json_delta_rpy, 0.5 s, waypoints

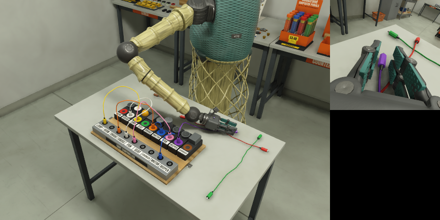R 621 -101 29, 24 92 -30, 97 -26 0, 27. Base. Camera 1741 -566 1034, -80 7 -60, 9 100 -1

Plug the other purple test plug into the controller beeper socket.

{"arm": {"position": {"x": 0.0, "y": -0.2, "z": 13.4}, "rotation": {"roll": 0.0, "pitch": 0.1, "yaw": 0.0}, "grip": 0.00}}
